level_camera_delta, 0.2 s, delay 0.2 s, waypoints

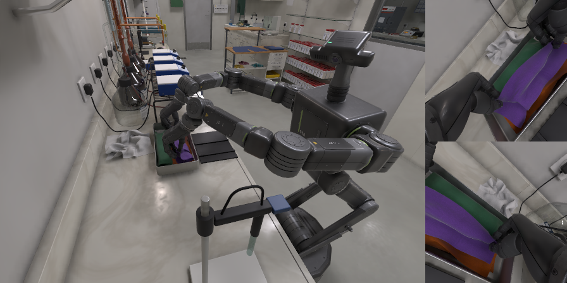R -183 509 822, 7 100 2, -96 7 -27, 3, tips 15 33 125, 21 51 126, 3 51 126, -13 47 122, -28 49 110. L -132 490 625, 3 100 0, 100 -3 -5, 0, tips 15 -37 126, 22 -49 125, 4 -48 126, -13 -47 122, -28 -49 109. Base. Camera 547, 1 57 82, 100 -2 0

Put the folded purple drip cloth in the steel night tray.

R500500501500500501497t501517495i499493498m501494497r500500500l500500500 L496510498500500499500t502484494i499508497m500504498r500500500l500500500 B500500500
